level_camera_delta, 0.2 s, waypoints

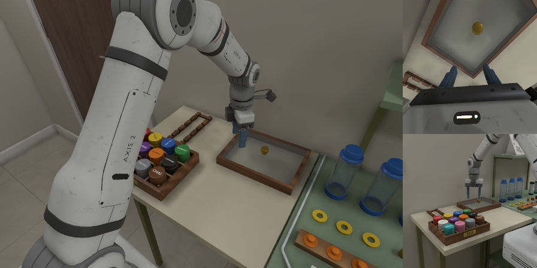R 99 528 632, -1 100 -1, 17 0 -98, 62. Base. Camera 627, -3 63 78, 100 5 0

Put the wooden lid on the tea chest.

R551502497500500499500 B500500500
